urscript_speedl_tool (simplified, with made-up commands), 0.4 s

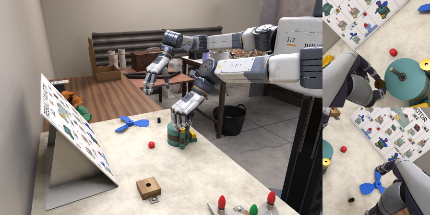R -18 301 939, 0 100 -1, -72 -1 -69, 96, tips 15 -11 124, 23 104 125, 7 104 126, -10 40 66, -21 38 59. L 66 380 723, 1 100 -1, 92 0 38, 8, tips 16 -29 124, 16 -60 125, 7 -43 72, -10 -40 64, -21 -39 58. Base. Camera 462, -1 38 92, 100 2 0

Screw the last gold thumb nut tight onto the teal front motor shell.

right: speedl(in_tool([0.000, 0.000, 0.000, 0.00, 0.00, 0.00]), a=5)
right: rq_move(0)
right: set_thumb([0.000, 0.000, 0.000])
right: set_index([0.000, 0.000, 0.000])
right: set_middle([0.000, 0.000, 0.000])
right: set_ring([0.000, 0.000, 0.000])
right: set_little([0.000, 0.000, 0.000])
left: speedl(in_tool([0.000, 0.002, 0.001, -0.01, -0.01, 1.55]), a=5)
left: rq_move(255)
left: set_thumb([0.000, -0.002, 0.000])
left: set_index([0.000, 0.003, -0.001])
left: set_middle([0.000, -0.001, -0.011])
left: set_ring([0.000, 0.001, -0.011])
left: set_little([0.000, 0.000, -0.009])
set_base([0.000, 0.000, 0.000])
